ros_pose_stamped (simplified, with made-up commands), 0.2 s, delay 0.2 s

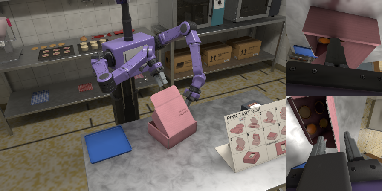R 423 -15 1152, 64 1 -77, 77 0 64, 45. L 506 97 955, 0 -57 -82, 100 1 0, 0. Base. Camera 1355 -784 1838, -70 47 -54, 59 81 -7
right_pose: {position: {x: 0.4225, y: -0.0151, z: 1.1522}, orientation: {x: 0.663, y: 0.667, z: 0.243, w: 0.240}}
right_gripper: {position: 0.0448}
left_pose: {position: {x: 0.5060, y: 0.0975, z: 0.9550}, orientation: {x: 0.672, y: 0.676, z: -0.213, w: 0.213}}
left_gripper: {position: 0.0000}
base: {forward: 0.0000, left: 0.0000, turn_left: 0.000}

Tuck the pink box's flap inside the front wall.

right_pose: {position: {x: 0.4278, y: -0.0147, z: 1.1557}, orientation: {x: 0.663, y: 0.666, z: 0.244, w: 0.240}}
left_pose: {position: {x: 0.5055, y: 0.0976, z: 0.9548}, orientation: {x: 0.672, y: 0.677, z: -0.212, w: 0.213}}
